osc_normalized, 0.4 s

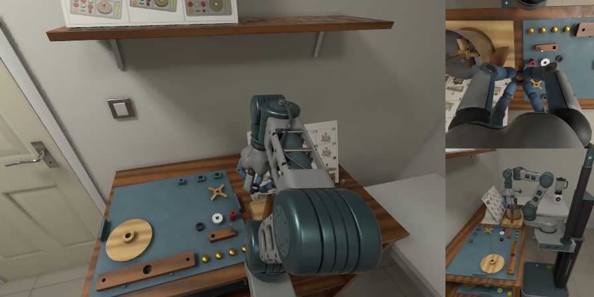R 411 -52 234, 1 0 -100, 73 69 1, 27, tips 0 -24 157, 23 0 157, 0 22 157, -23 0 157. Base. Head -13 38. Camera 24 143 708, 77 -18 -62, -23 -97 0

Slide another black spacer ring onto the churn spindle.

[-0.058, -0.530, 0.244, 0.000, 0.000, 0.000, 0.85, 0.000, 0.000, 0.000, 0.000, 0.000, 0.000, 0.006, 0.001, 0.001, 0.000, 0.000, 0.000, 0.000, 0.000, 0.000, 0.000, 0.000]
